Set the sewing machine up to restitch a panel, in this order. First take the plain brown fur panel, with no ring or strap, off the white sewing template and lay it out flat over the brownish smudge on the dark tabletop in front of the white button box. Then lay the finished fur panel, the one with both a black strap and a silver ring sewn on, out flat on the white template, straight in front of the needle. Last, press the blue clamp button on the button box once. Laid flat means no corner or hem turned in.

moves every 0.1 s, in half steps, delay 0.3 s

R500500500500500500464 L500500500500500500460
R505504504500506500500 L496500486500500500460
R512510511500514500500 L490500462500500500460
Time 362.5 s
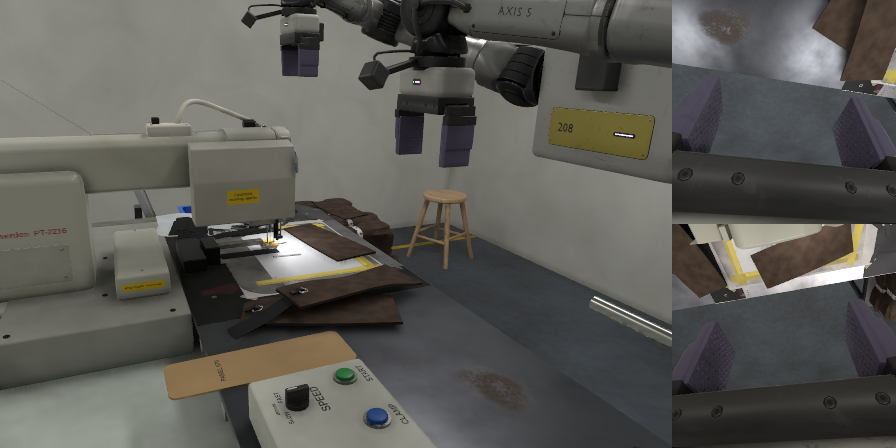C517 R481501519500600500460500592094e530468584 L532526415500600500460500591094e589491357

R522518519500524500500 L484502434
R529522524500532500500 L478502414
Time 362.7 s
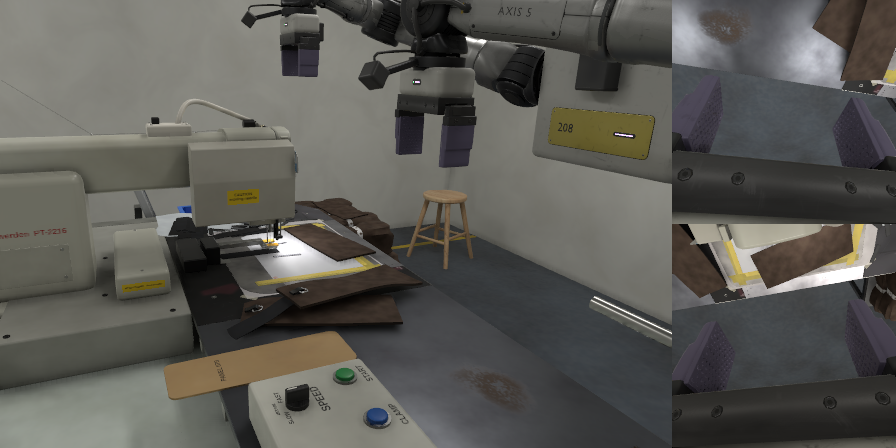C517 R481502519500600500460500592094e530468584 L532526414500600500460500591094e589491357

R532526527500536500500 L476502404500500500460
R530528528500536500500 L475502402500500500460
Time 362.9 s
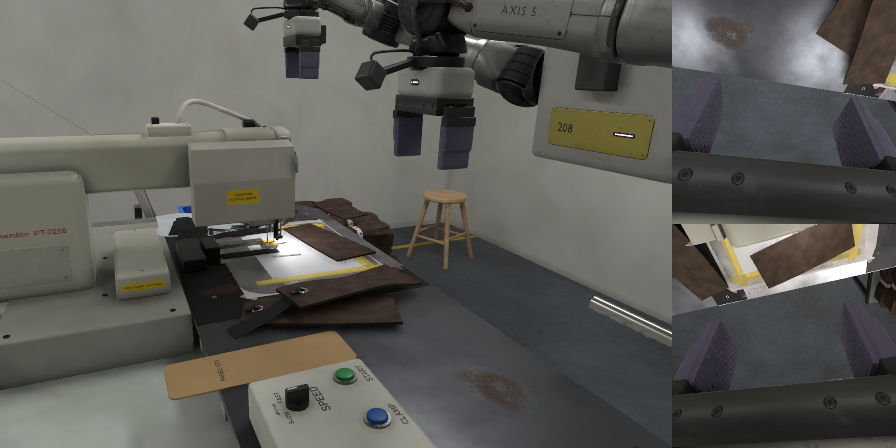C517 R483503521500600500466500594083e531469585 L531526409500600500460500591089e590491356

R526532526500536500500 L474502400498500501460
R521538522500536500500 L474502400498500501460
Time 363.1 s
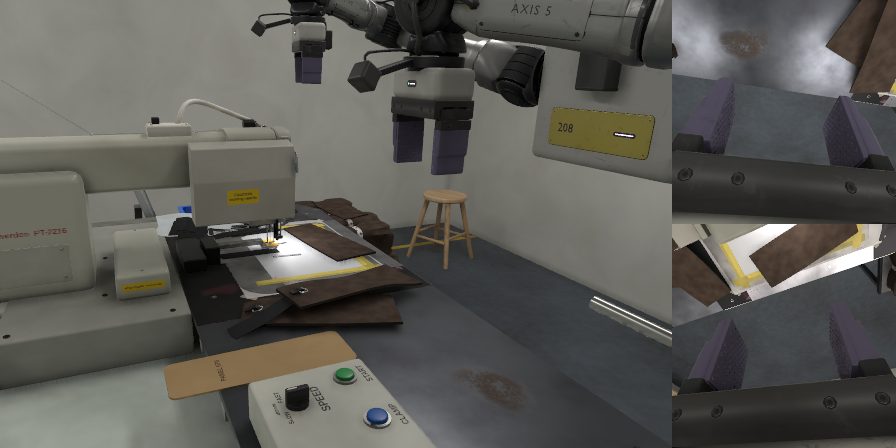C517 R486505523500600500475500597070e533471589 L529526402500600500460500591075e593492353

R519548519499536498500 L474502400500498500460e513496491
R516560518499536498500e515522524 L474504400500498500461e507494496
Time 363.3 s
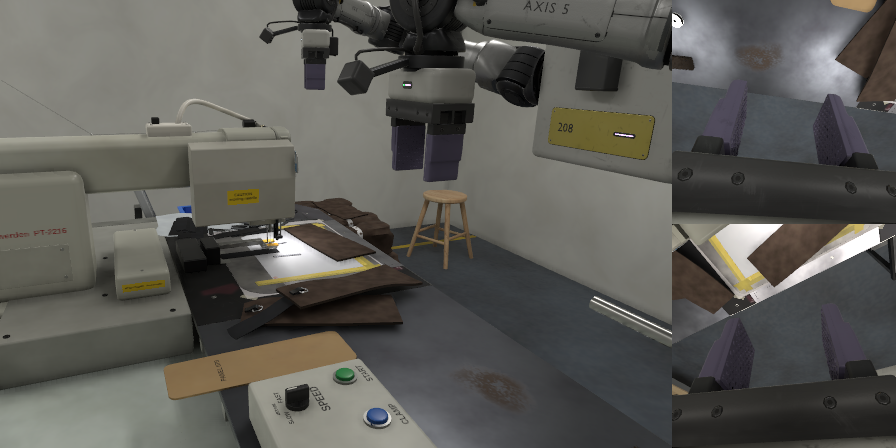C517 R490509527500600500492500600058e535473593 L526527389500600501460500591053e596493351

R511572517500536500500 L474502403498500501500
R506578513500536500500 L475502409
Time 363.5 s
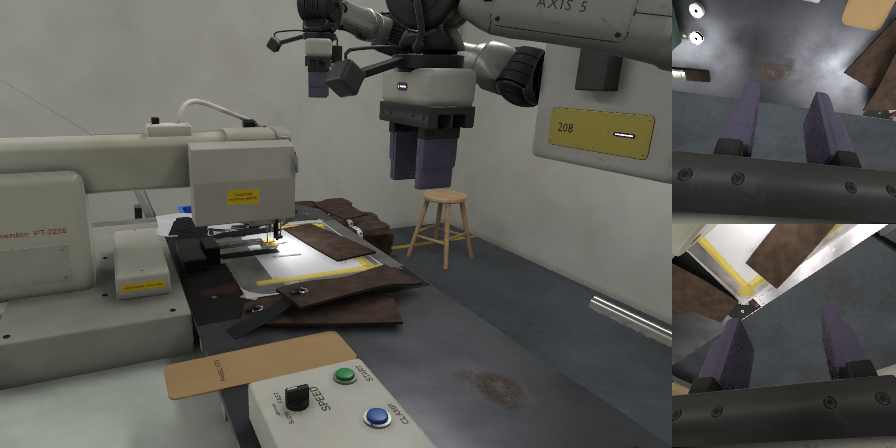C517 R492513529500600500506500600058e537476596 L523527378500600500460500591035e598493349

R504584510500536500500 L480502425
R503584508500536500500 L486502445
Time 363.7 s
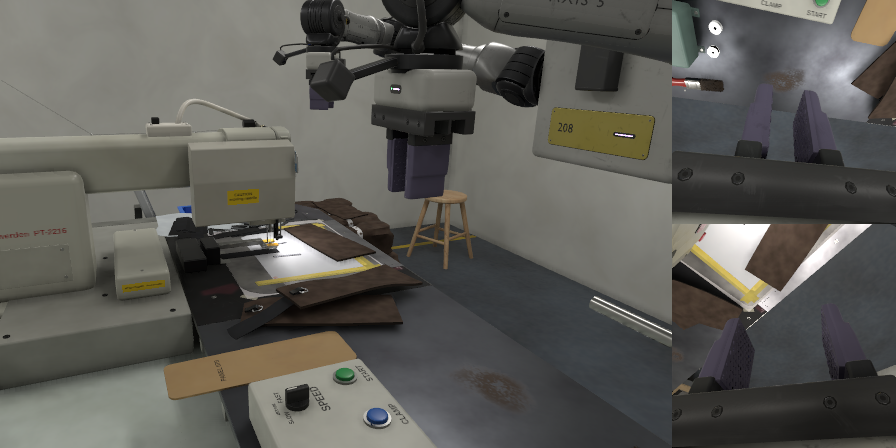C517 R493520531500600500519500598058e538478598 L520527367500600501459499591017e599493349

R503584508500536500500 L492502469
R501584509500536500500
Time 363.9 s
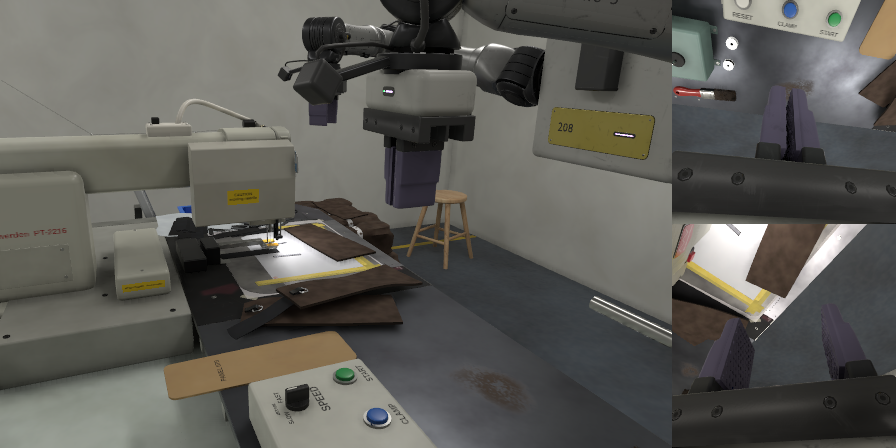C517 R494529532500600500533500595058e539481600 L518527357500600501459500591000e599493349

R501584509500536500500
R501584509500536500500
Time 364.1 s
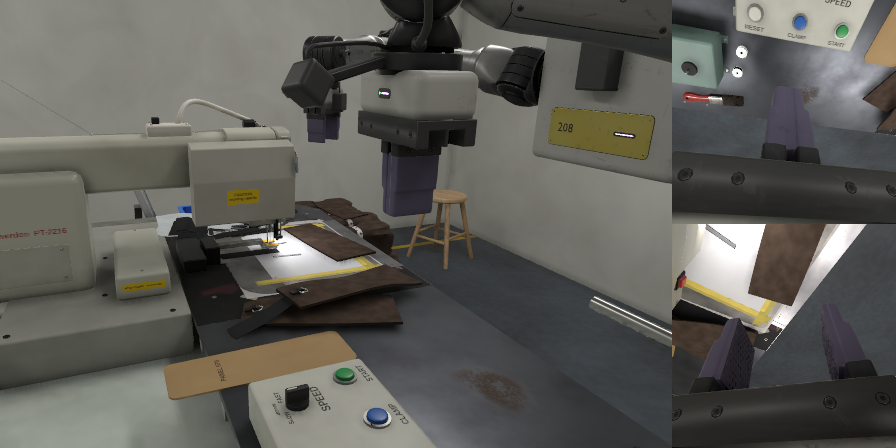C517 R494538533500600500545500589058e539485601 L517528352500600500459500591000e598493350

R501584509500536500500
R501584509500536500500
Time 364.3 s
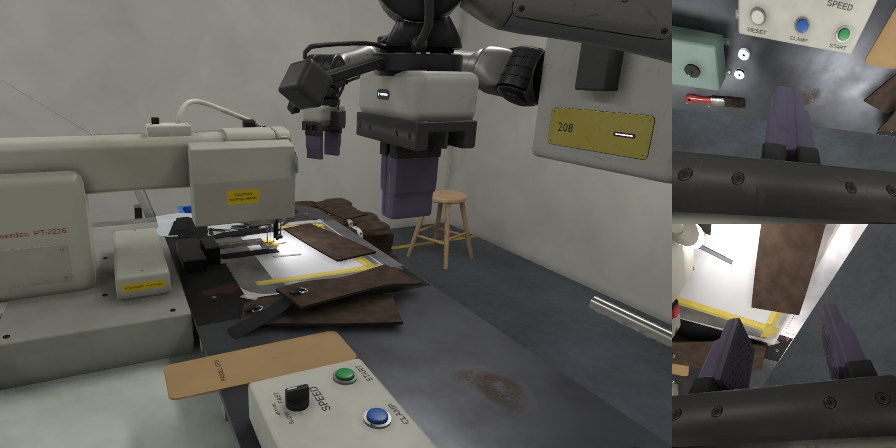C517 R494547534500600500557500582058e539488601 L517528352500600500459500591000e597493350

R503584508498530501500
R502584506499522503500e492532495
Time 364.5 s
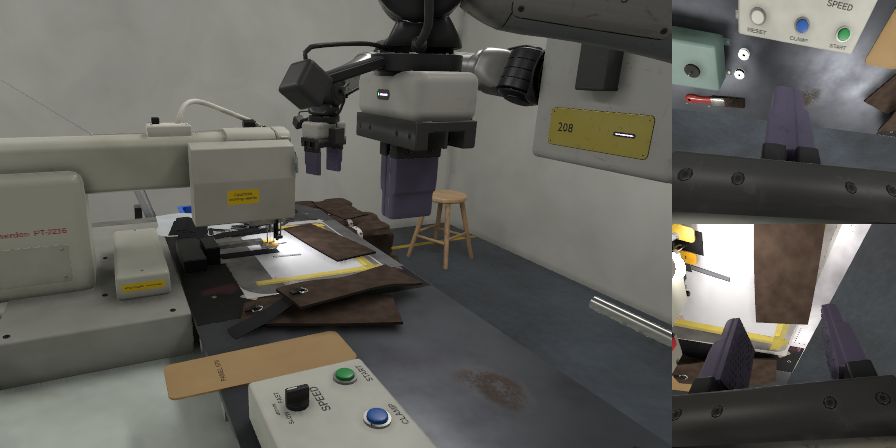C517 R494557535500600500567500574058e538490601 L517528352500600500459500591000e597493350

R502574503501514502500e491530494
R500558500
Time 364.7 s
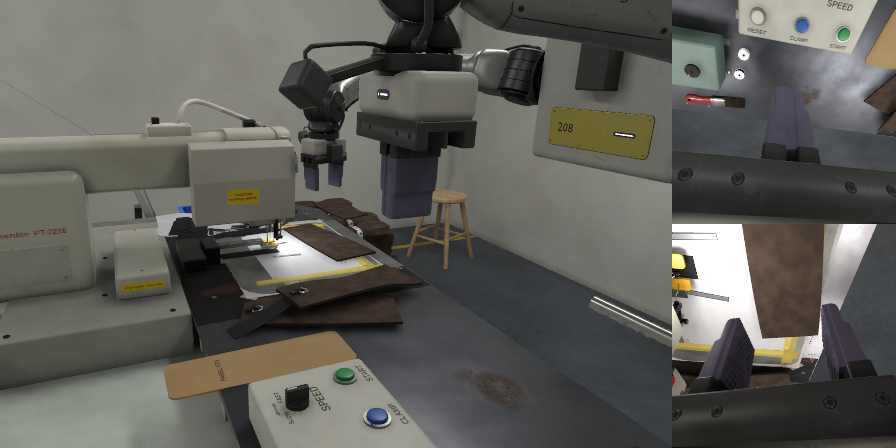C517 R494566536501600500577499564058e537493600 L517528352500600500459500591000e597493350

R500536500 L499498498
R500516500
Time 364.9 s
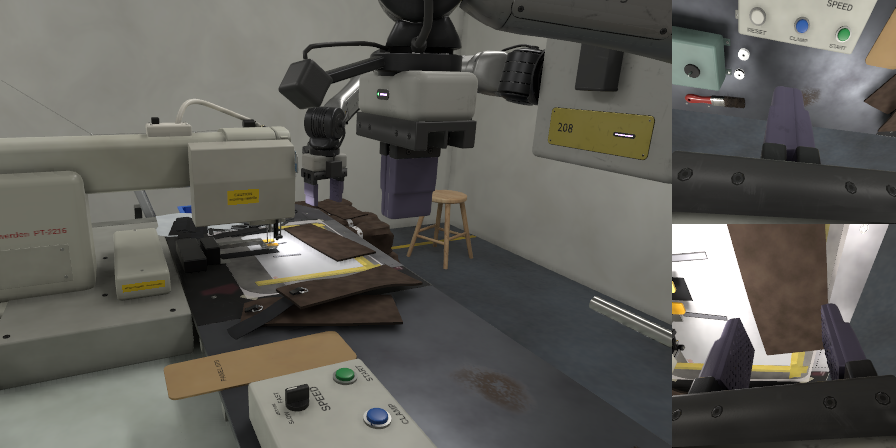C517 R495575536500600500581500559058e536496600 L517528352500600500459500591000e597493350

hold
hold
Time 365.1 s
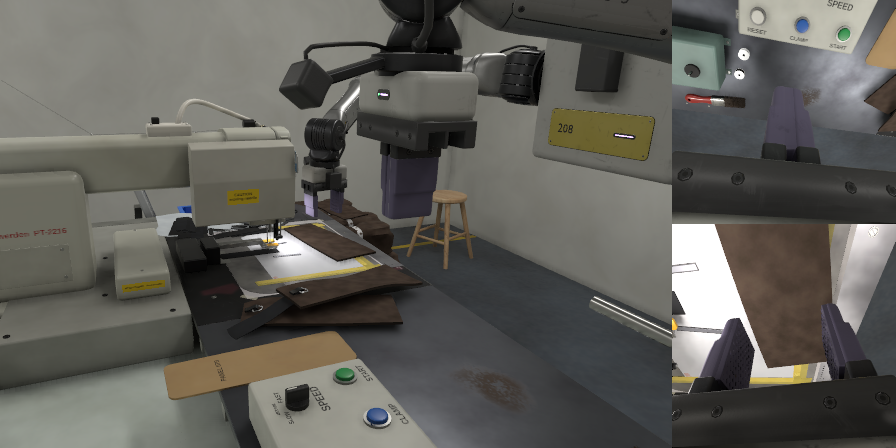C517 R495580536500600501582500558058e535499598 L517528352500600500459500591000e597493350

R500502500
R500520500
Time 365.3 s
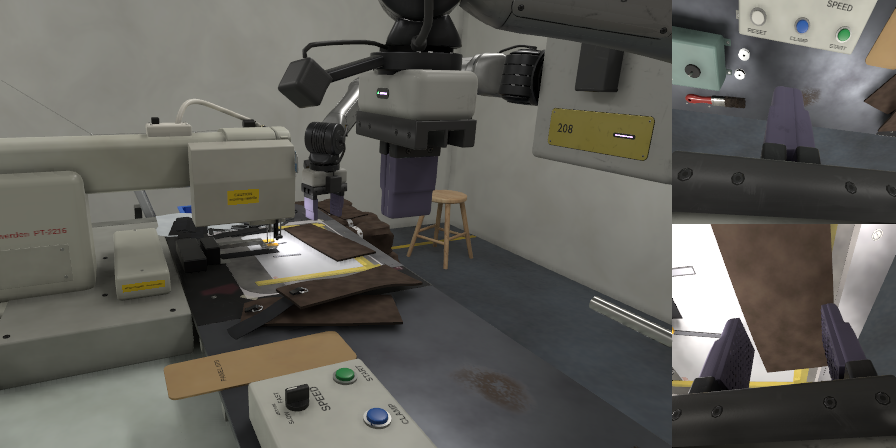C517 R495581536500600500582500558058e535499598 L517527352500600500459500591000e597493350

R500540500
R501550497
R501550497500498500500 L500500500
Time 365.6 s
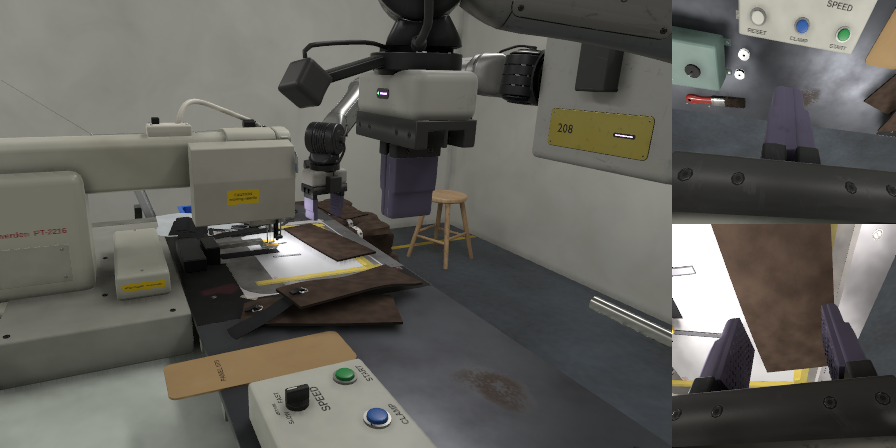C517 R495581536500600500582500558058e535499598 L516527352500600500459500591000e597493350

R499542498
R500530500
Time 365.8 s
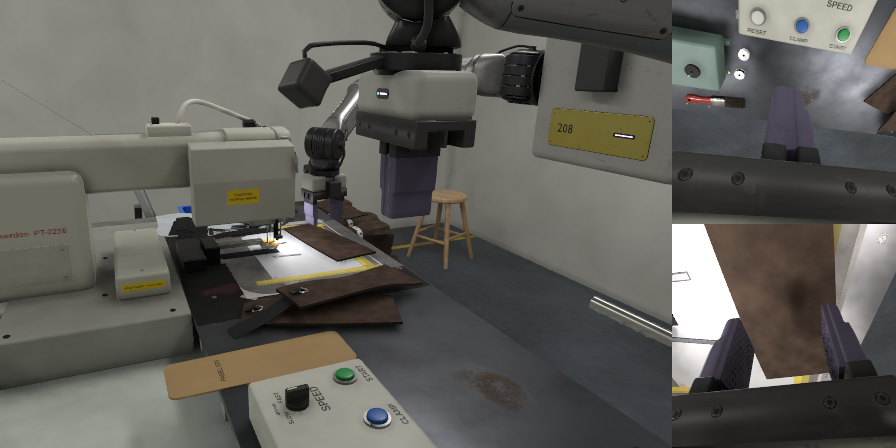C517 R494586536500600500582500558058e533501597 L516528352500600500459500591000e597493350

R500524500
R500520500
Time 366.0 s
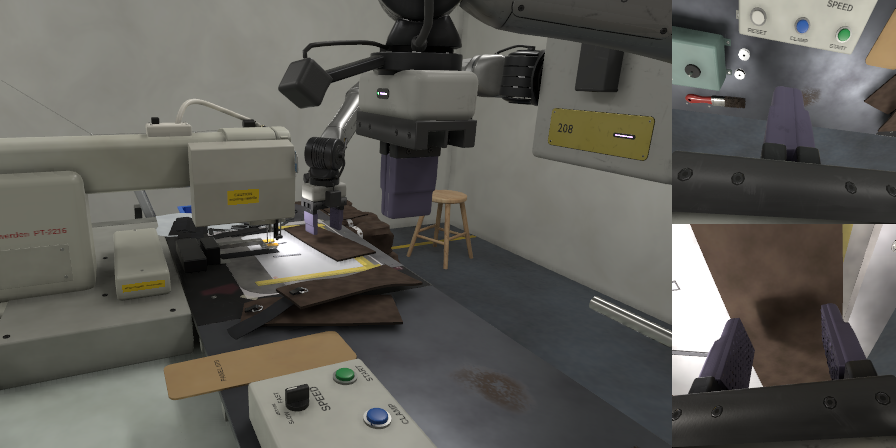C517 R495591536500600501581500558058e532502595 L517527352500600500459500591000e597493350

R500514500500500500497
R503514501500500500490
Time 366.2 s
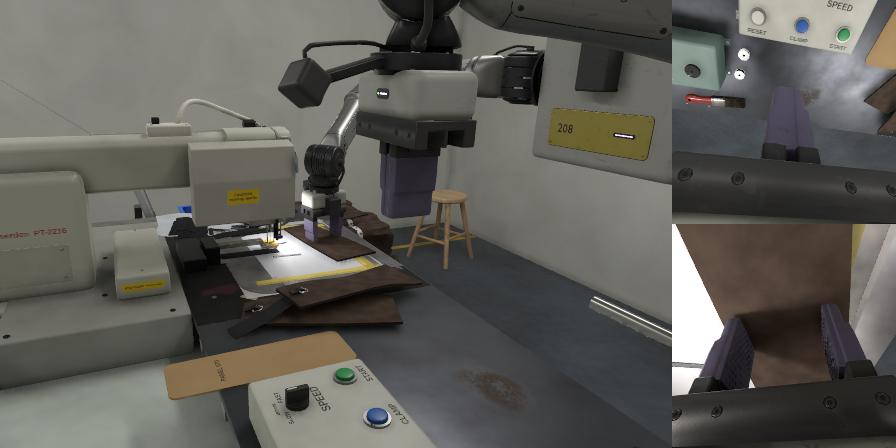C517 R495595536500600501581500558058e531504594 L516527352500600500459500591000e597493350

R503514501500500500490
R503514501500500500490
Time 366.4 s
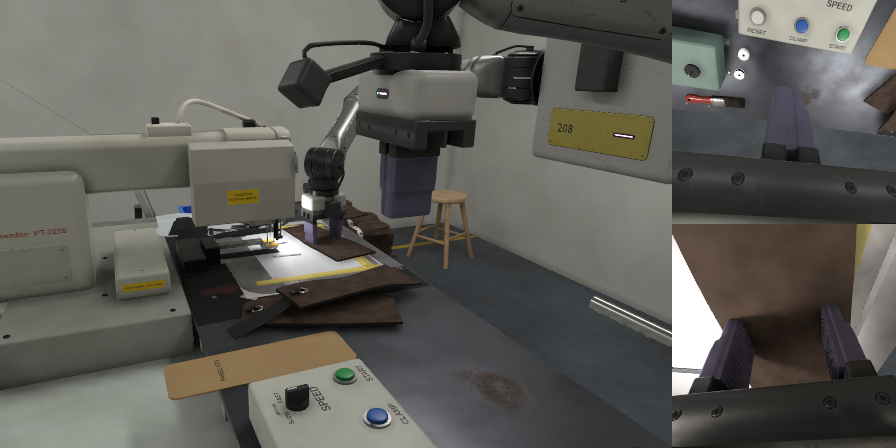C517 R494596536500600500581500558058e531504593 L516527352500600500459500591000e597493350

R503514501500500500490
R506514501500500500490
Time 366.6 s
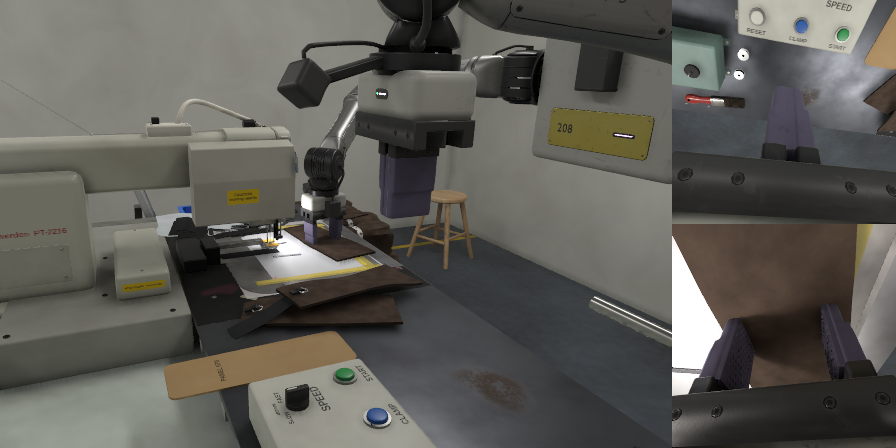C517 R494596536500600500581500558058e531504593 L516528352500600500459500591000e597493350

R506514501500500500490
R506514501500500500490
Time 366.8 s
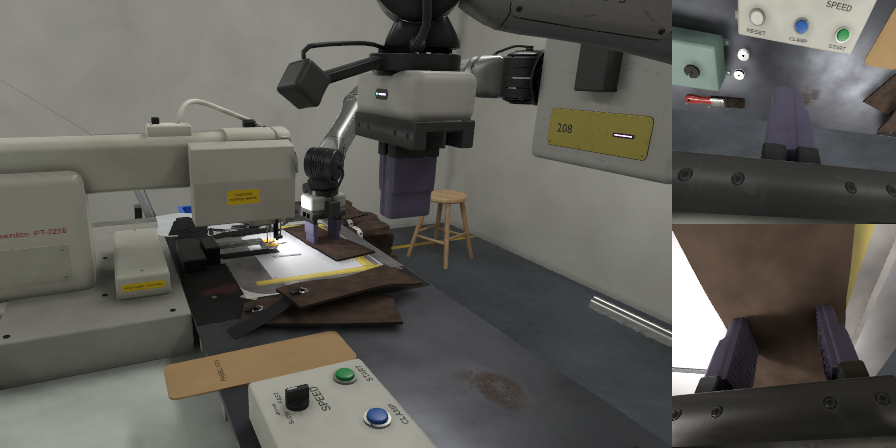C517 R494596536500600500581500558049e531504593 L516528352500600500459500591000e597493350

hold
R506514501502500499490
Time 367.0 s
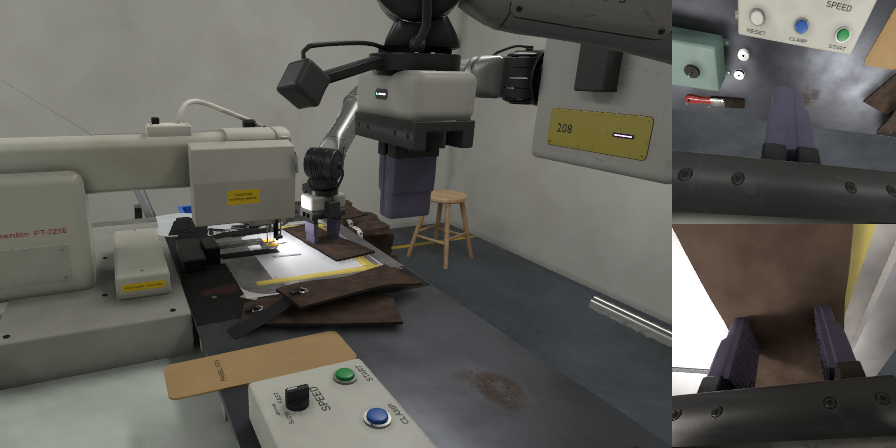C517 R494596536500600500581501558048e531504593 L516528352500600500459500591000e597493350

R506514501502500499490
R504514500500500500490
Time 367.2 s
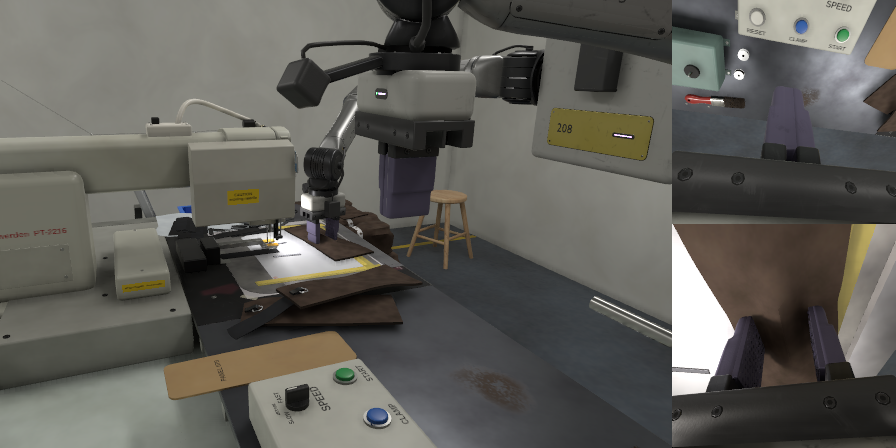C517 R494596536500600500581501558039e531504593 L516528352500600500459500591000e597493350

R506514501500500500490
R506514501500500500490
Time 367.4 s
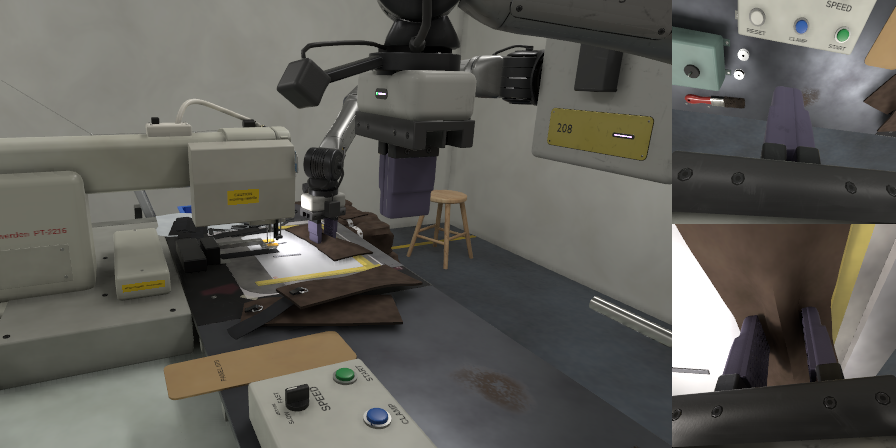C517 R494596536500600500581500558031e531504593 L516528352500600500459500591000e597493350

R506514501500500500490
R506514501502500499494
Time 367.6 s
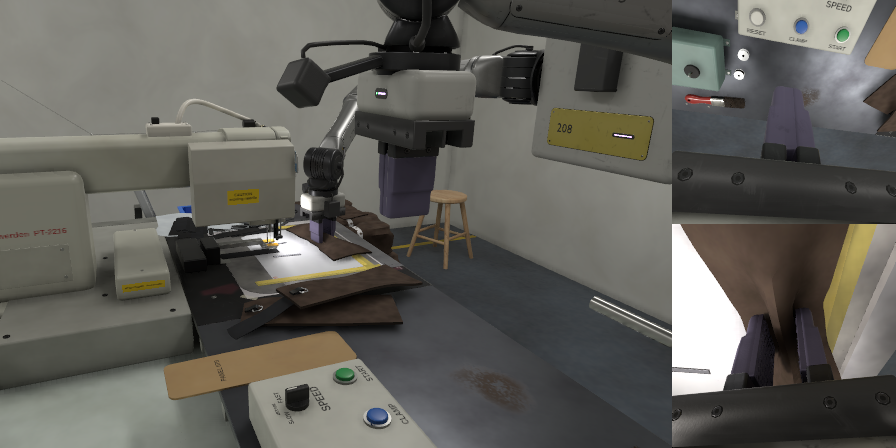C517 R494596536500600500581500558022e531504593 L516527352500600500459500591000e597493350

R506514501502500499494
hold
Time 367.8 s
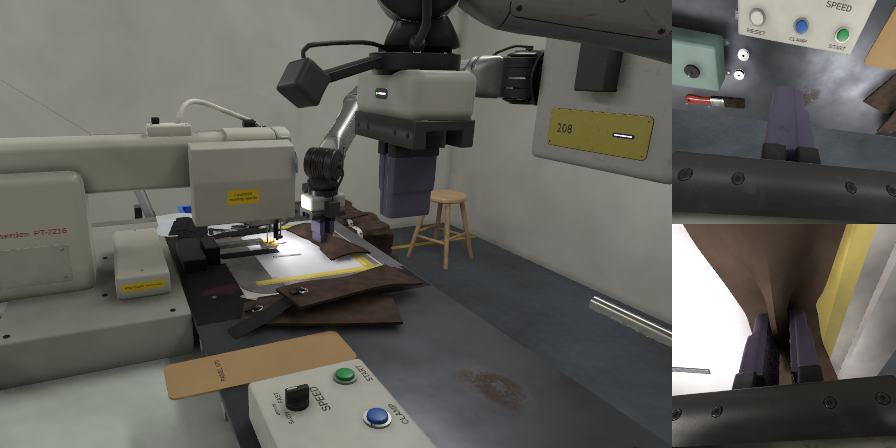C517 R494596536499600500581501558013e531504593 L516527352500600500459500591000e597493350

hold
hold
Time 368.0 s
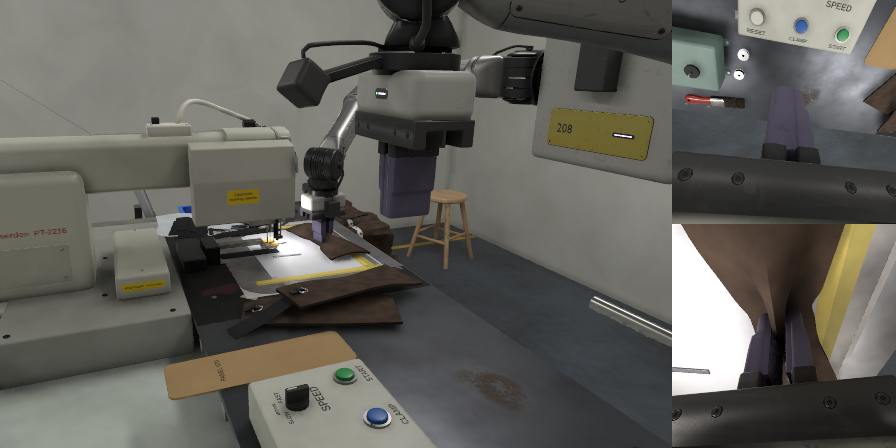C517 R494596536500600500581500558007e531504593 L516527352500600500459500591000e597493350

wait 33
R506486501
R506454501
R502422496
R502404489
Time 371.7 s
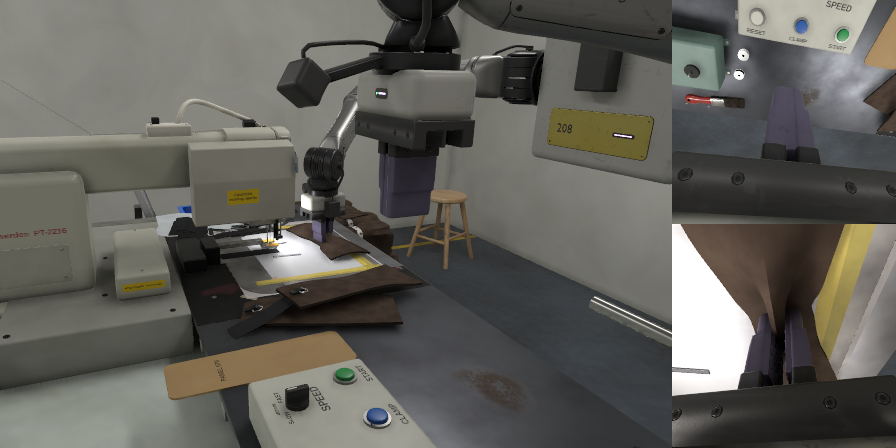C517 R494596536500600500581500558007e531504593 L516527352500600500459500591000e597493350

R512412464500496500500
R526436433500492500500
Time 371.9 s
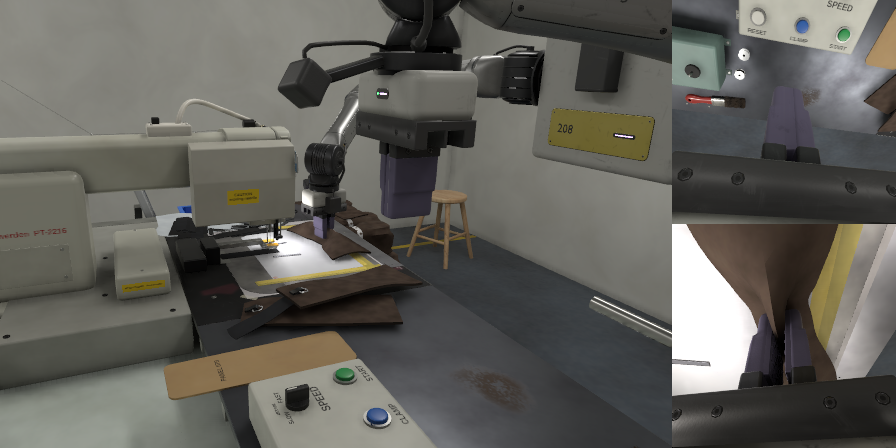C517 R495592536500600500581500558007e532503595 L517528352500600500459500591000e597493350

R535466409499490498500e462478455
R538488400499490498500
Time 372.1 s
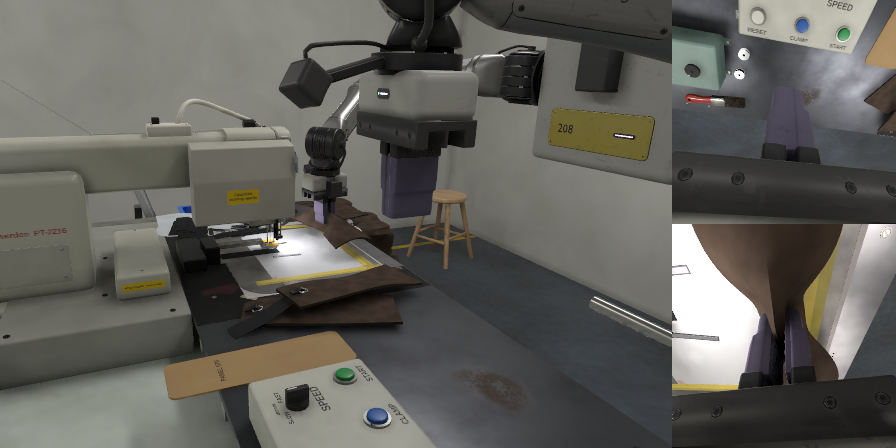C517 R495581535499600500581500558007e534500598 L516527352500600500459500591000e597493350

R537498398500490500500
R539502397500490500500
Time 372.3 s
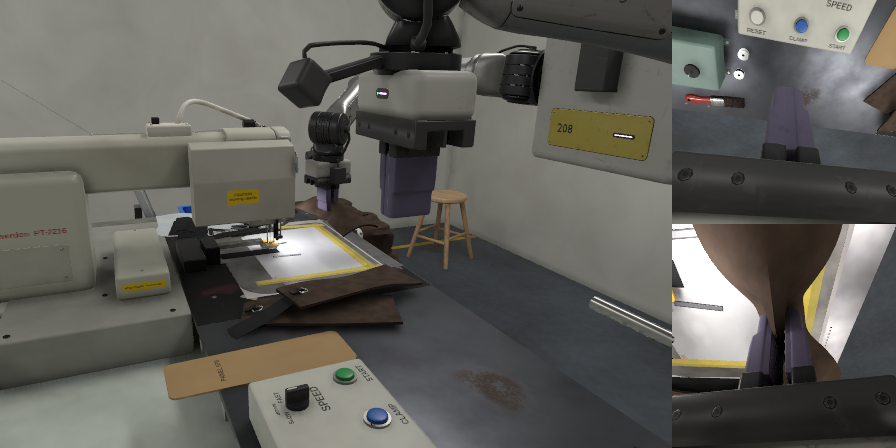C517 R498574528499600500580501561007e533498596 L516527352500600500459500591000e597493350

R540502396500490500500
R539500397500488500500e455498408
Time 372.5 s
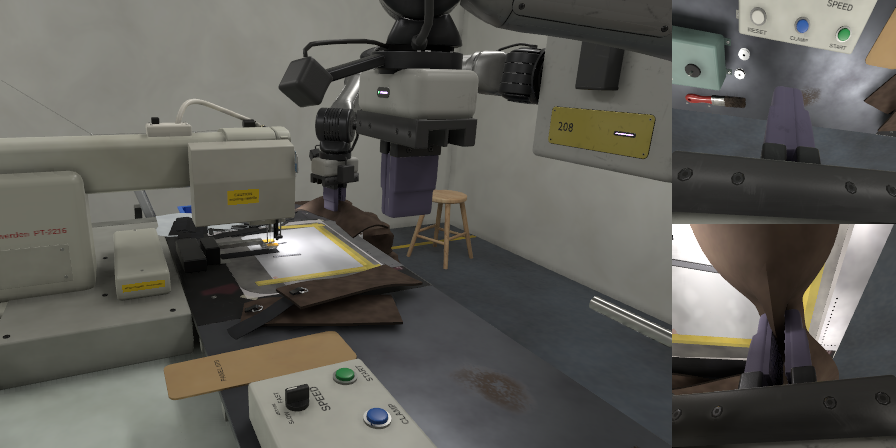C517 R502572518500600500577500563007e528496589 L516527352500600500459500591000e597492350

R539500397500488500500e459496403
R540500399499488498500e465500401
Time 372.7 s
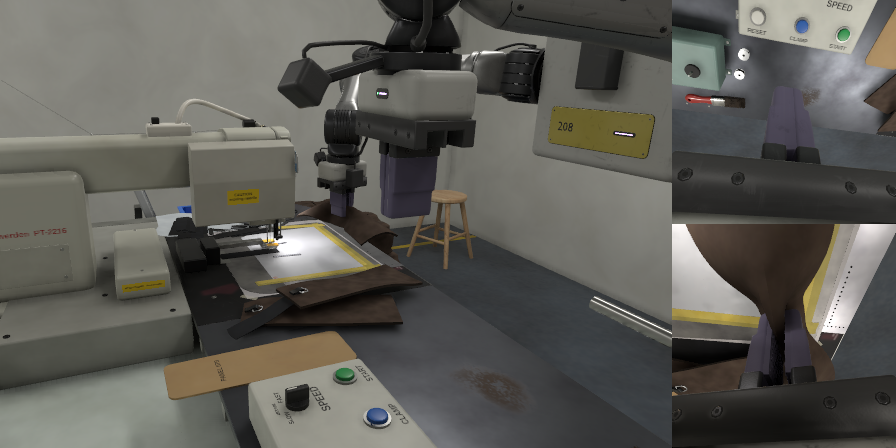C517 R506572507500600500575500566007e522497581 L516528352500600500459500591000e597493350

R540498399499490498500e471498400
R540502399500490500500
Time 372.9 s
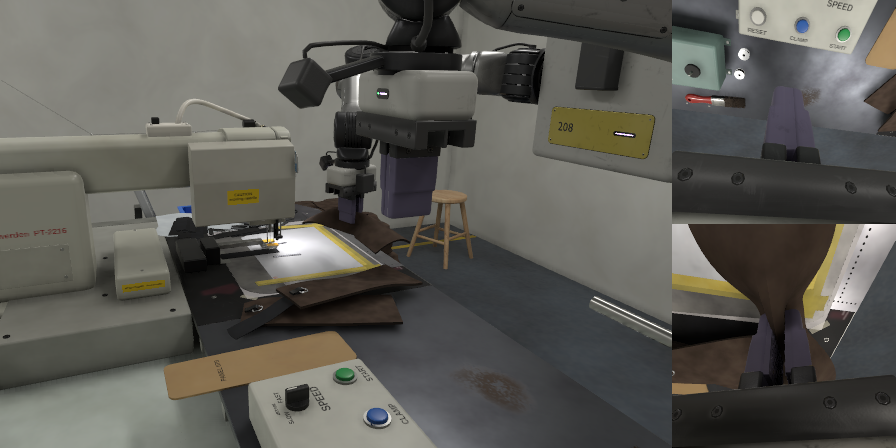C517 R510572495499600500572500569007e517496571 L516528352500600500459500591000e597493350

R539500397500488500500
R539500397500488500500
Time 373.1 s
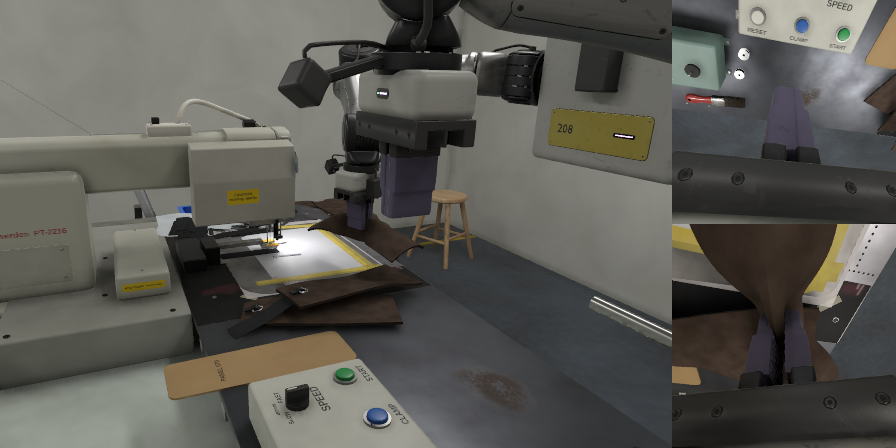C517 R514572484500600500569500572007e514496560 L516527352500600500459500591000e597493350

R537500398498490501500
R539500397498490501500
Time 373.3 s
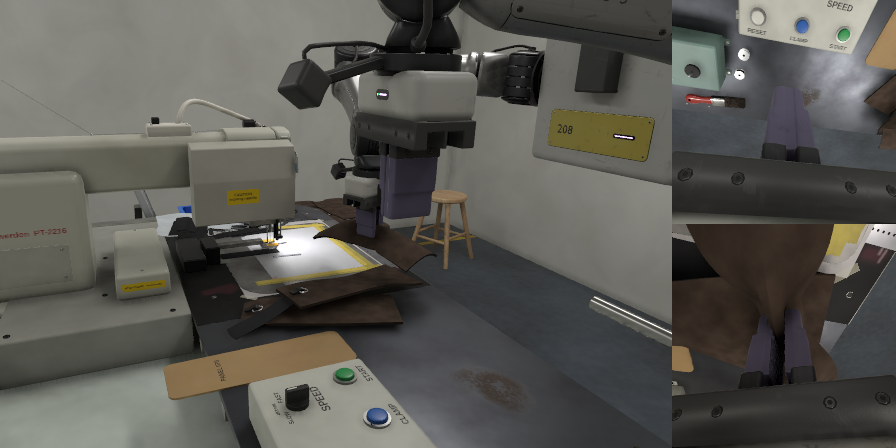C517 R519572474500600500567500575007e511496549 L516528352500600500459500591000e597493350

R540500399499488498500e509508395
R540500399499488498500e514504396
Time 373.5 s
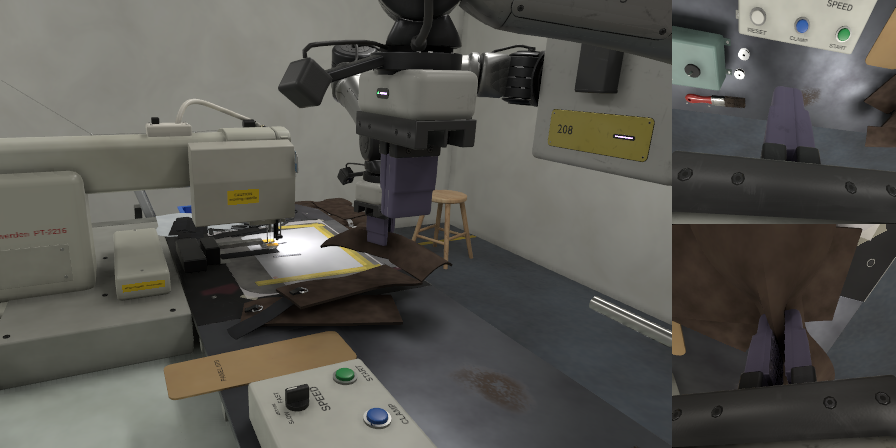C517 R523572462500600501563500577007e510497538 L516527352500600500459500591000e597493350

R538500400500488500500
R539502397498488501500
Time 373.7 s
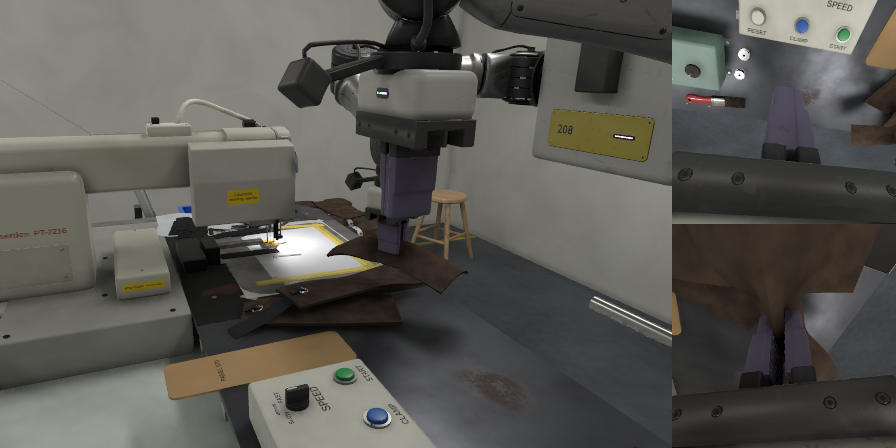C517 R527572451499600500561500580007e510499526 L516527352500600500459500591000e597493350

R539498397498490501500
R538500400500490500500
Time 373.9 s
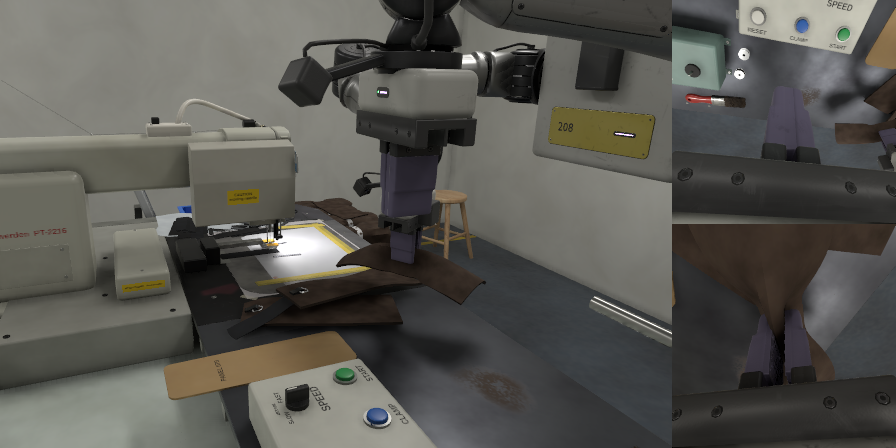C517 R531572440500600500557500582007e512499515 L516527352500600500459500591000e597492350

R538500400500488500500
R540502399498488501500
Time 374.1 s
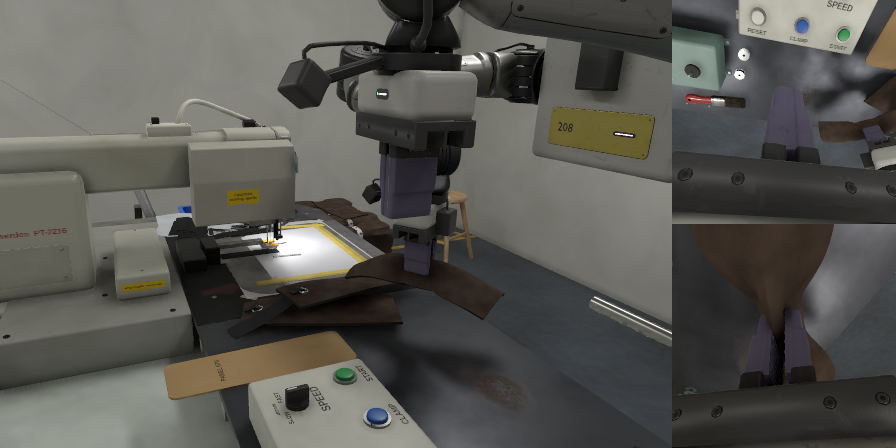C517 R536572429500600500553500585007e515501504 L516528352500600500459500591000e597493350

R538508400498488501500
R533520407498488501500
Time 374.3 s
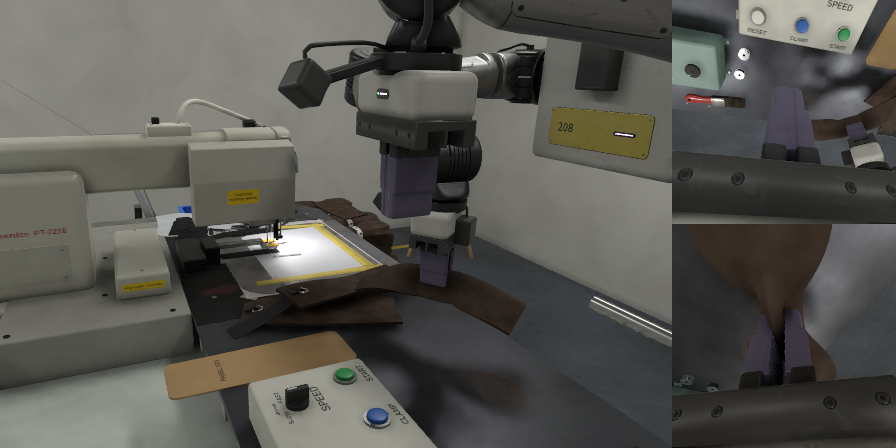C517 R540572419500600501550499586007e519502494 L516527352500600500459500591000e597493350

R525542432
R515562460
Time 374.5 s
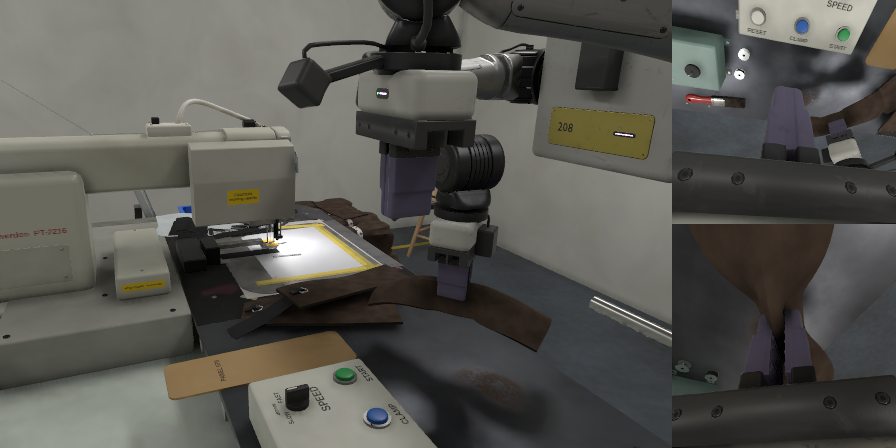C517 R544573408500600501547500588007e525504484 L516527352500600500459500591000e597493350

R505574485500498500500
R501574497
